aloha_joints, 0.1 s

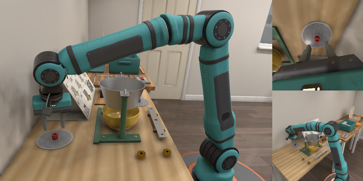R joints -13 14 96 -15 69 88, 781 112 61, 8 -23 -97, 94 35 -1, 46. Camera 575 724 425, -11 -93 -34, -99 9 8
[-0.229, 0.244, 1.675, -0.262, 1.207, 1.532, 0.41]

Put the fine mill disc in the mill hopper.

[-0.227, 0.243, 1.680, -0.260, 1.199, 1.532, 0.41]
